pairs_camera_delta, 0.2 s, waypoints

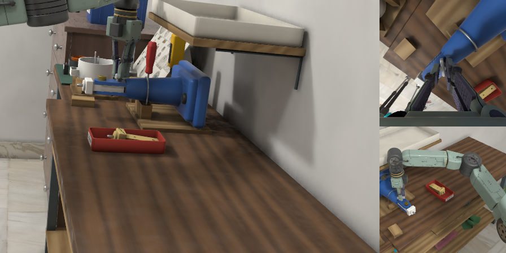R -198 -158 1703, -13 95 27, 86 24 -44, 13. Camera 471, 13 -95 -27

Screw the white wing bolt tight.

position x=+0 y=+0 z=+0 rotation rx=-3.2 ry=+22.9 rz=+6.4 grip=-13
